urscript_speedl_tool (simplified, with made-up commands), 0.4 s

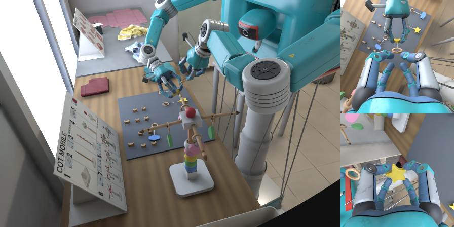R -11 579 881, 55 53 -65, 30 60 74, 39, tips 0 -25 123, 27 0 123, 0 27 123, -26 0 122. L 44 457 817, -34 85 40, 15 -37 92, 24, tips 0 19 123, 18 0 123, 0 -18 123, -18 0 123. Base. Camera 771, -4 62 78, 100 6 0

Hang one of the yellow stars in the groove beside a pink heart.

right: speedl(in_tool([0.000, 0.000, 0.000, 0.00, 0.00, 0.00]), a=5)
right: rq_move(205)
right: set_thumb([0.000, 0.000, 0.000])
right: set_index([0.000, 0.000, 0.000])
right: set_middle([0.000, 0.000, 0.000])
right: set_ring([0.000, 0.000, 0.000])
left: speedl(in_tool([0.002, 0.000, 0.063, 0.00, -0.01, 0.00]), a=5)
left: rq_move(207)
left: set_thumb([0.000, 0.000, 0.000])
left: set_index([0.000, 0.000, 0.000])
left: set_middle([0.000, 0.000, 0.000])
left: set_ring([0.000, 0.000, 0.000])
set_base([0.000, 0.000, 0.000])
